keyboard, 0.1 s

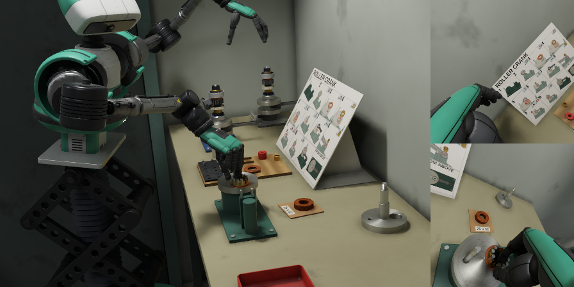R -1 545 1343, 3 100 -1, 92 -3 -39, 0, tips 15 36 125, 16 58 126, 7 45 63, -10 43 56, -22 42 51. L 82 276 1859, 0 100 -1, -99 0 11, 96, tips 15 12 123, 21 -106 124, 4 -106 125, -13 -107 122, -28 -104 102. Base. Camera 660, -3 32 95, 100 8 0

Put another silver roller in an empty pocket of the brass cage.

R> z7 thumb 0 -1 -1 index 0 2 -1 middle 0 1 2 ring 0 -1 2
